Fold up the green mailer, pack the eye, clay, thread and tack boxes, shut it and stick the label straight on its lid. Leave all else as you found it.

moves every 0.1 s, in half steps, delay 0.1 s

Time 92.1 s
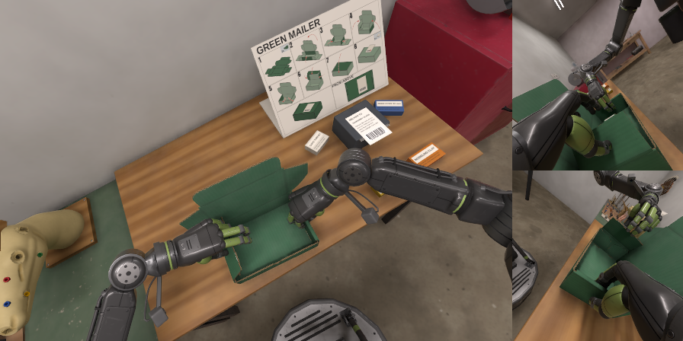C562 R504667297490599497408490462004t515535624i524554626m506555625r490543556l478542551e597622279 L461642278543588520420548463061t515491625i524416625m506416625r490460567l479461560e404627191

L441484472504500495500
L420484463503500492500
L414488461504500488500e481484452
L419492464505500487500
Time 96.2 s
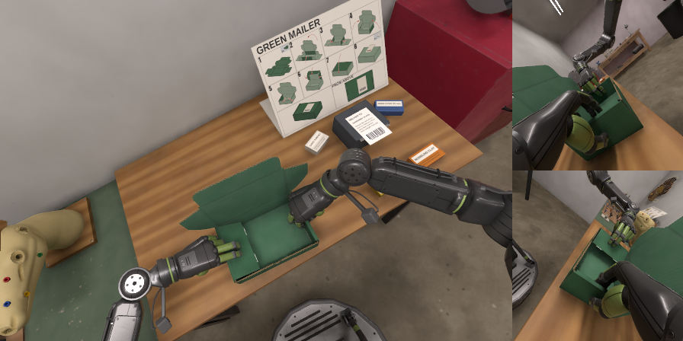C562 R504667297490599497408490462004t515535624i525553626m506554625r490543556l478542551e597622279 L452663275542587527420549467038t515477624i524424625m506424625r490459563l479461557e406632183

L500516497532492540500t500497500i500505500
L500514497528490542500t500497499i500506499m500503499
L501512498518488545500t500495499i500507499m500504499
L503510500509484547500t500495499i500507499m500504499r500500499
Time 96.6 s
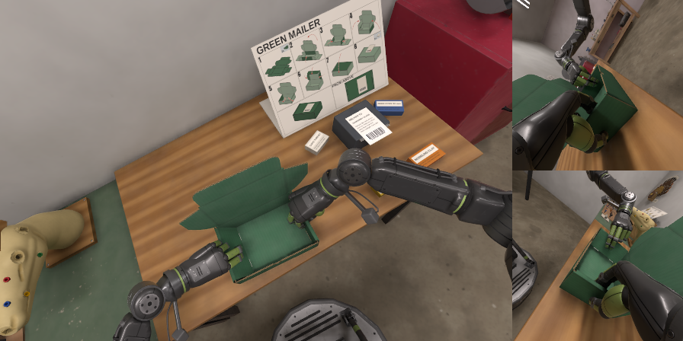C562 R504666297490599497408490462004t515535624i525553626m506554625r490543556l478542551e597622279 L452666275513587547409530471032t515474623i524427626m506428625r490459563l479461557e404630176

L504508501501478547500t500495499i500507499l500500499
L503504502498476542500t500494499i499507499m500504500
L499502502494478536500t500494499i499506499m500504500r500499498l500499499
L494502501496484528500t501494499i499507499m500504499l500499499
